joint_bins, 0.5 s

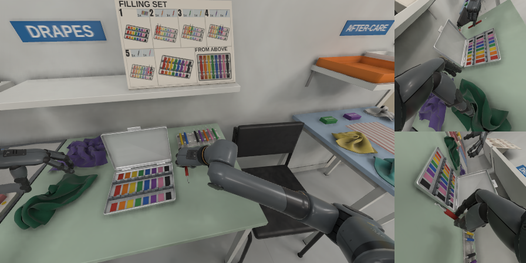R joints 26 45 -44 130 33 -56 -11, 519 -19 853, 49 3 -87, 25 95 17, 0, tips 17 36 124, 24 56 125, 6 45 64, -14 43 56. L joints -3 74 18 106 104 -81 -41, 478 428 911, -1 -1 -100, -58 82 0, 94, tips 17 9 123, 29 -102 125, 6 -102 125, -18 -102 121. Torso joints 554. Base. Head -8 38. Camera 135 -12 1322, 78 -11 -62, -14 -99 0

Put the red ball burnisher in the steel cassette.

150 74 91 108 80 102 158 0 128 128 128 128 128 128 128 128 128 128 128 128 128 128 129 129 128 128 128 250 128 128 128 128 128 128 128 128 128 128 128 128 128 128 128 128 128 128
